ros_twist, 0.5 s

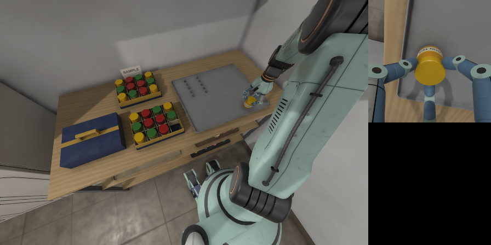R 305 -346 882, -1 0 -100, 96 -27 -1, 40, tips 0 -28 146, 25 14 146, -24 14 146. Base. Camera 37 185 1433, 44 -19 -88, -39 -92 0

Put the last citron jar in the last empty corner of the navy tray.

twist: {linear: {x: 0.001, y: 0.031, z: 0.141}, angular: {x: 0.00, y: 0.00, z: 0.00}}
gripper: {position: 0.025}
thumb: {thumb_x: 0.000, thumb_y: 0.000, thumb_z: 0.000}
index: {index_x: 0.000, index_y: 0.000, index_z: 0.000}
middle: {middle_x: 0.000, middle_y: 0.000, middle_z: 0.000}
cmd_vel: {linear: {x: 0.000, y: 0.000}, angular: {z: 0.000}}
